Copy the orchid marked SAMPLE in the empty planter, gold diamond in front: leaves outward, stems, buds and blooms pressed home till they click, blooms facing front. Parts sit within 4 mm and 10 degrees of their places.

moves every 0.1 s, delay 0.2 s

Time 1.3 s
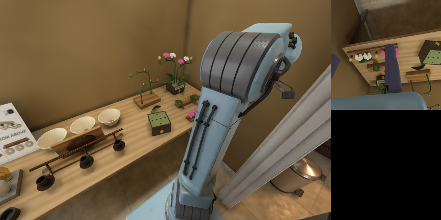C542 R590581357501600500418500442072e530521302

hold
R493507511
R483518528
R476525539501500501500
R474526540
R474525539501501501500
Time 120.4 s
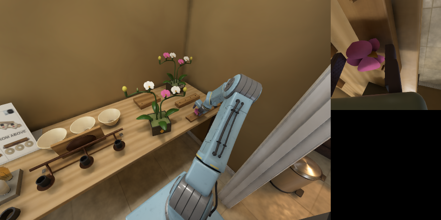C542 R564665426480594528553534423061e570563349

hold
hold
hold
R500500500500500500490
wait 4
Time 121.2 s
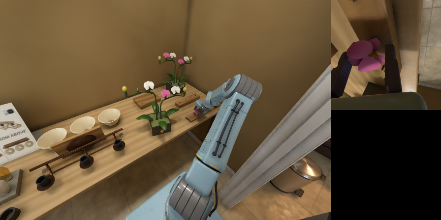C542 R564665426480594528553534423048e570563349

hold
hold
hold
R500485500
R500469500
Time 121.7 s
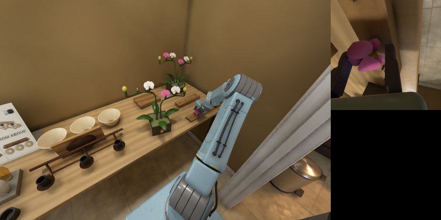C542 R564665426480594528553534423048e570563349

R498457499
R495451498500501500500
R493448497499503500500
R492446497499503500500
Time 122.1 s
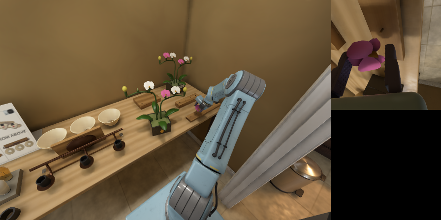C542 R563653426480594529553535423048e567557345

R492445498500502500500
R492445497500502500500
R492446497500503500500
R491446498500503500500
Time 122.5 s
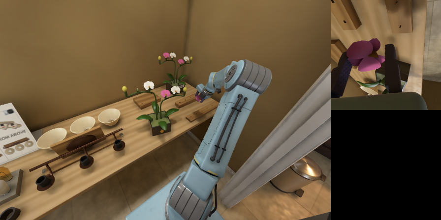C542 R560629425482594529550534421048e560545337

R492446498500503500500
R493446497
R492446497499502500500
R491447497499503500500
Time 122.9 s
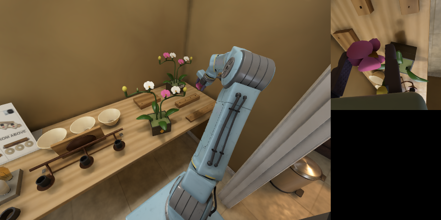C542 R556605423483594530547535419048e552537329

R487453496500503500500
R481460493500503500500
R470474489500502500500
R460486485500502500500
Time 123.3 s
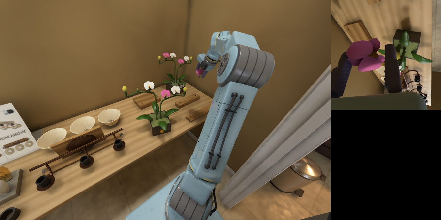C542 R552582421484594531543535417048e546532325

R453494482500503500500
R450498481
R448500480500502500500
R449500481500503500500
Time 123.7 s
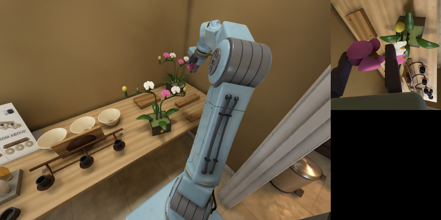C542 R536574415485594531540534415048e537527317

R449500481500503500500
R449500480499502500500
R449500480500502500500
R449500481500503501500
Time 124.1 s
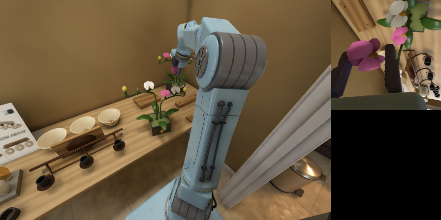C542 R513574406487594532537535414048e527523308

R448500480500503500500
R448500480500502500500
R448500480500502500500
R451501481500502500500
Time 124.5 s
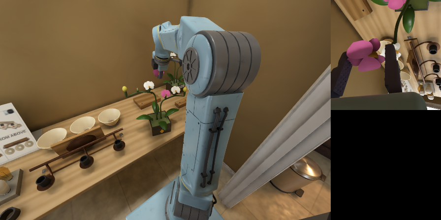C542 R490574398488594532533534412048e521521303

R459507485500502500500
R470513489
R485510494
R495504498
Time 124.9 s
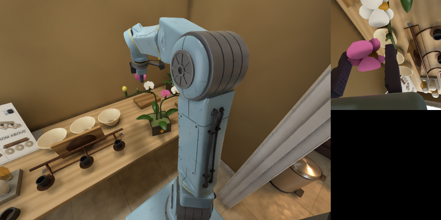C542 R469575390489594533530534411048e517521303

hold
hold
R500500500500501500500
R500501500
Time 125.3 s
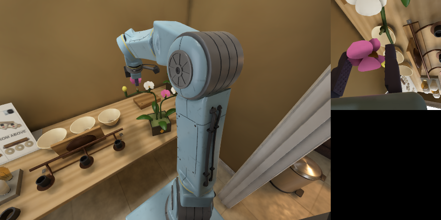C542 R465578388489594532530534411048e516521303

R500507500
R500513500
R500514500
R500512500
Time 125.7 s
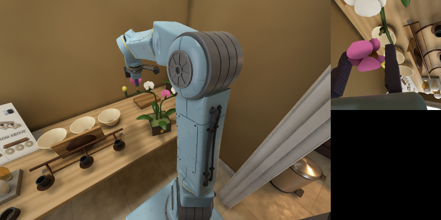C542 R465579388489594533529534411048e516521304

R501510500
R501508500
R500509501
R499511502
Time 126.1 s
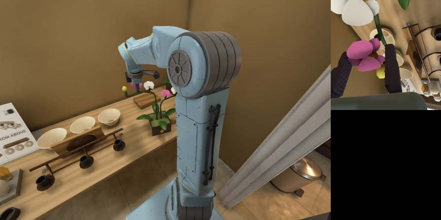C542 R465585388489594533529534411048e516521305

R500510501
R500508501
R500502501
R501497500
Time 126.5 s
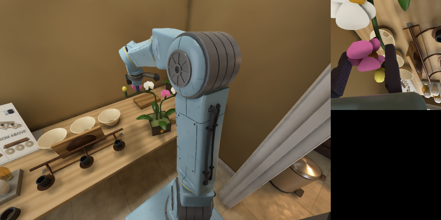C542 R464586388489593534529536411048e515521305

R501496500
hold
hold
R500497500500500500512
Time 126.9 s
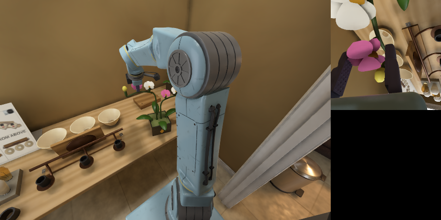C542 R465586388489594532529534411048e516521305

hold
hold
R500499500
R500499499
R501499498
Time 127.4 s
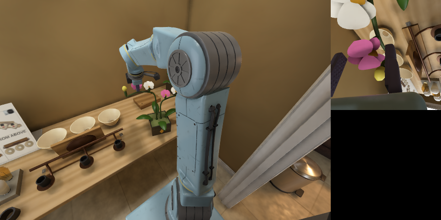C542 R465585388489594532529534411060e516521305

R502492495
R503479491
R505471485500500500512
R509471480
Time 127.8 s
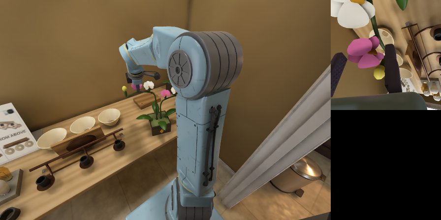C542 R465584387489594532529534411060e516521303

R512473476
R513473473
R509481478
R504491490
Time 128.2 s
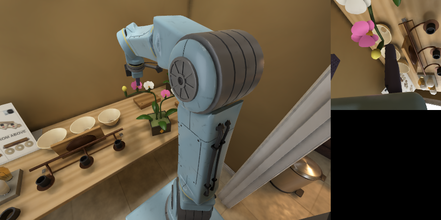C542 R469571379488594533529535411072e516519291

hold
hold
hold
hold
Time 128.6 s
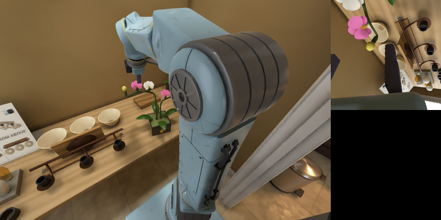C542 R471566373488594532529534411072e516519284

hold
hold
hold
hold
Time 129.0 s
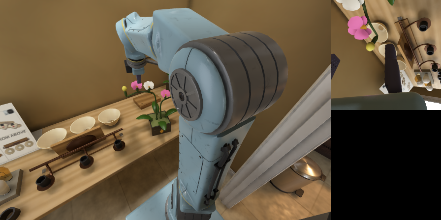C542 R471566373489594532529534411072e516519284

hold
hold
hold
hold
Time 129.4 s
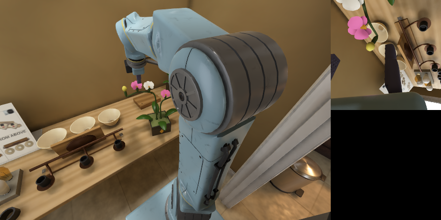C542 R471566373489594532529534411072e516519284

done
